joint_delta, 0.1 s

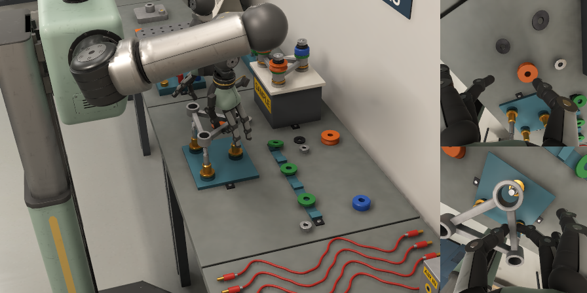R joints 105 16 -112 121 -60 6 -111, 375 -3 145, -7 12 -99, 56 -82 -14, 7, tips 0 -15 144, 23 79 144, 0 10 145, -23 78 145. L joints 100 56 -118 127 -71 -7 -51, 399 268 96, 0 0 -100, 87 -49 0, 68, tips 0 43 145, 23 -102 129, 0 -42 147, -23 -102 129. Torso joints 804. Base. Camera 45 -1434 1067, 18 81 -56, 96 -26 -6

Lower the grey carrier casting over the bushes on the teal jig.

R503476497492486502510493t500530483i500500500m500459470r500500500 L500501500500501500498501t500500500i500500499m500500500r500500499 B500500500
